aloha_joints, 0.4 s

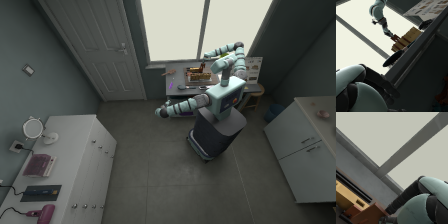R joints 122 67 -114 109 -139 89 -95, 578 -260 951, 6 -5 -100, 77 -63 8, 0, tips 13 31 104, 14 44 105, 5 38 52. L joints 43 71 -80 76 -137 -67 -134, 463 295 706, 35 -60 -71, -24 68 -69, 18, tips 13 -24 105, 18 -55 105, 3 -55 106. Torso joints 180. Base. Camera -398 812 1996, 49 -28 -82, -54 -84 -4
[0.751, 1.240, -1.397, 1.325, -2.391, -1.174, -2.342, 0.23, 0.013, -0.024, 0.105, 0.018, -0.055, 0.105, 0.003, -0.055, 0.106, 2.137, 1.168, -1.981, 1.902, -2.430, 1.550, -1.657, 0.00, 0.013, 0.031, 0.104, 0.014, 0.044, 0.105, 0.005, 0.038, 0.052, 0.180, 0.000, 0.000, 0.000]

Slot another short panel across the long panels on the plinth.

[0.750, 1.241, -1.397, 1.327, -2.391, -1.173, -2.343, 0.23, 0.013, -0.024, 0.105, 0.018, -0.055, 0.105, 0.003, -0.055, 0.106, 2.168, 1.051, -1.996, 1.847, -2.379, 1.787, -1.507, 0.01, 0.014, 0.040, 0.102, 0.016, 0.035, 0.102, 0.005, 0.038, 0.053, 0.180, 0.000, 0.000, 0.000]
